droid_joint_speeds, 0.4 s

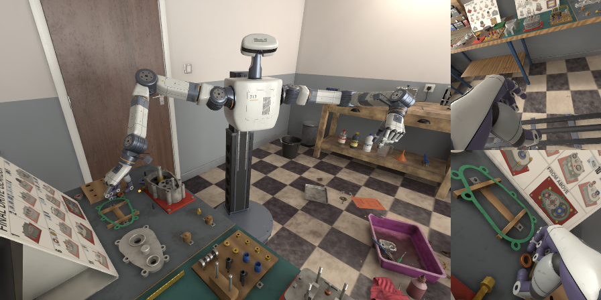R joints 35 110 -79 99 48 -33 84, 303 -715 846, -6 -5 -100, 56 -83 0, 20, tips 17 22 106, 17 72 107, 6 44 74, -10 40 66, -22 39 60. L joints 74 73 -63 85 116 -75 -24, 533 380 1025, -19 -24 -95, -77 64 -1, 41, tips 15 -8 124, 15 -85 126, 7 -44 74, -10 -40 66, -22 -39 60. Torso joints 670. Base. Camera 1119 -567 1379, -85 32 -41, 35 94 1

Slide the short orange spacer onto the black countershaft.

[-0.01, 0.00, 0.01, -0.01, 0.03, 0.01, -0.02, 0.86, 0.000, 0.014, 0.000, 0.000, -0.013, -0.002, 0.000, 0.000, 0.000, 0.000, 0.000, 0.000, 0.000, 0.000, 0.000, 0.00, 0.00, 0.00, 0.00, 0.00, 0.00, 0.00, 0.57, 0.000, 0.000, 0.000, 0.000, 0.000, 0.000, 0.000, 0.000, 0.000, 0.000, 0.000, 0.000, 0.000, 0.000, 0.000, 0.000, 0.000, 0.000, 0.000]
